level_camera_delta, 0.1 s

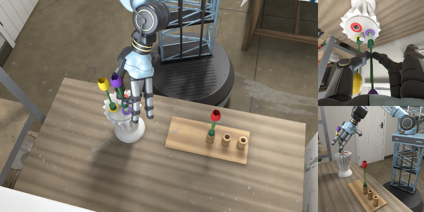R -168 847 482, -40 82 -41, 65 -6 -75, 1, tips 0 -13 176, 30 105 172, 0 12 178, -30 100 174. Camera 1152, -5 88 46, 100 6 0

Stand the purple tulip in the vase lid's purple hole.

R500525500500500500499t500505498i500506496m500494497r500500500
